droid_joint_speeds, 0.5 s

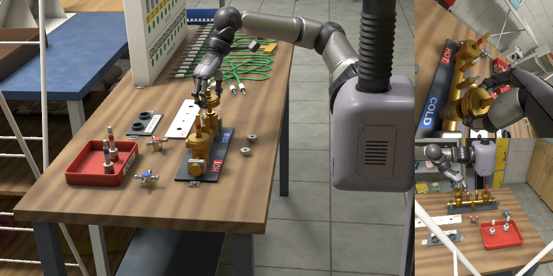R joints 129 81 72 112 -60 -73 -27, 420 -219 916, 0 0 -100, 51 86 0, 46, tips 12 10 104, 20 68 105, 6 69 105, -9 37 47. Torso joints 594. Base. Camera 168 1147 1495, 17 -88 -44, -99 -16 -6

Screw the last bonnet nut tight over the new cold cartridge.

[-0.06, 0.05, -0.08, 0.06, -0.06, 0.11, -0.05, 0.62, 0.000, 0.000, 0.000, 0.002, 0.001, -0.001, -0.002, 0.000, -0.002, 0.000, 0.000, 0.000, 0.000, 0.000, 0.000, 0.000]
